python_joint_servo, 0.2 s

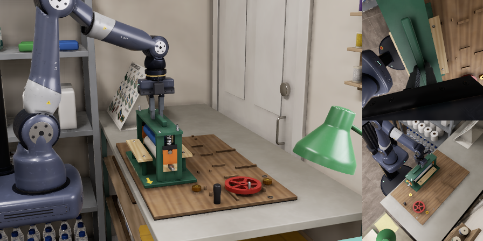R joints -13 17 93 0 70 -76, 436 90 1076, 0 0 -100, 100 0 0, 16. Torso joints 531. Base. Camera 111 -1284 1415, 28 93 -25, 96 -29 -1
arm.servo_j([-0.234, 0.301, 1.620, -0.001, 1.217, -1.333])
arm.gripper.move(0.016)
torso.move(0.531)
base.move(0.000, 0.000, 0.000)

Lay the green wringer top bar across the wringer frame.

arm.servo_j([-0.234, 0.300, 1.618, -0.001, 1.220, -1.333])
arm.gripper.move(0.009)
